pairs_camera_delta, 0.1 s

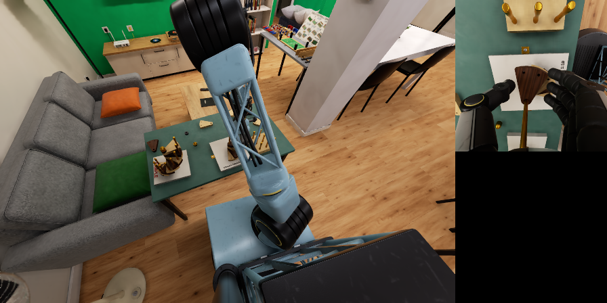R 71 -78 960, 1 57 82, 30 79 -54, 63, tips 0 -44 176, 30 41 178, 0 42 179, -30 40 178. Base. Camera 1639, 0 -56 -83

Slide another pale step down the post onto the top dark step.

position x=-1 y=-11 z=+3 rotation rx=+0.0 ry=-0.3 rz=-0.4 grip=+7 thumb thumb_x=+0 thumb_y=-5 thumb_z=+0 index index_x=+0 index_y=+6 index_z=+0 middle middle_x=+0 middle_y=+5 middle_z=+0 ring ring_x=+0 ring_y=+7 ring_z=+0 | base forward=+0 left=+0 turn_left=+0.0
